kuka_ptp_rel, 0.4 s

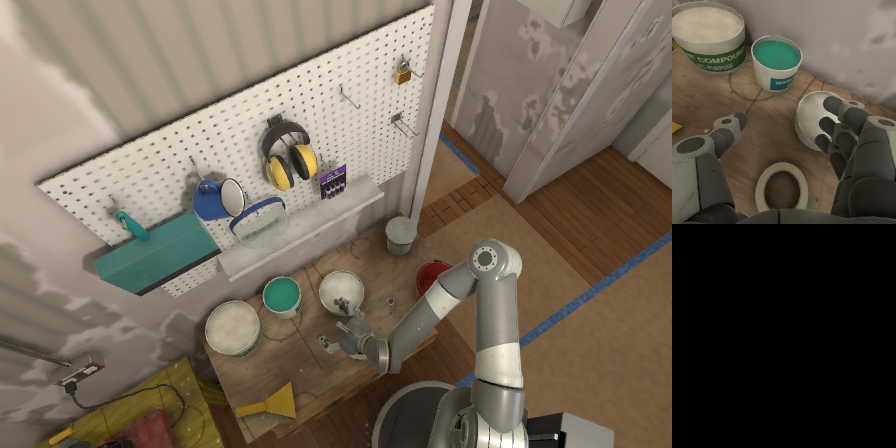R joints 80 72 52 141 30 -74 39, 536 -185 168, 74 -27 -62, -24 -96 12, 100, tips 0 -63 176, 30 60 178, 0 60 178, -30 60 178. Torso joints 989. Camera 317 129 1519, 23 -43 -87, -92 -38 -6

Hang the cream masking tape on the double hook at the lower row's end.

PTP_REL {A1 -2.92, A2 10.48, A3 -0.08, A4 2.26, A5 20.49, A6 -25.62, A7 20.86}
GRIP(99.9)
